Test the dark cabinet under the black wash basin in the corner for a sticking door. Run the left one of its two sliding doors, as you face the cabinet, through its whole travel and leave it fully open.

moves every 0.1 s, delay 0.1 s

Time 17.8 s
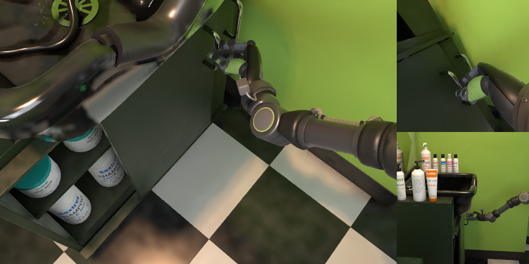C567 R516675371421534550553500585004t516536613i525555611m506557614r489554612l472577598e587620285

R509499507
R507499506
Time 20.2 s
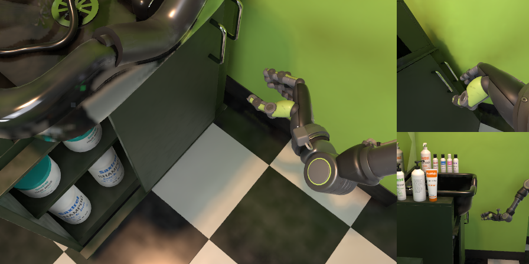C567 R536671347421534550554500584045t516519613i525580614m506580614r489580612l472586596e608601292

Rl500497501
Rl500497501
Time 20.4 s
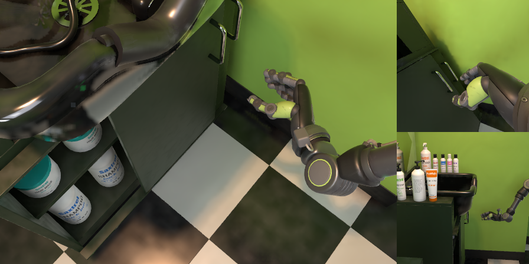C567 R536671347421534550554500584045t516519613i525580614m506580614r489580612l472584597e608601292

hold
hold
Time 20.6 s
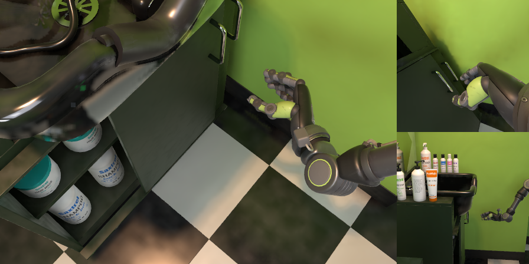C567 R536671347421534550554500584045t516519613i525580614m506580614r489580612l472582597e608601292

hold
hold
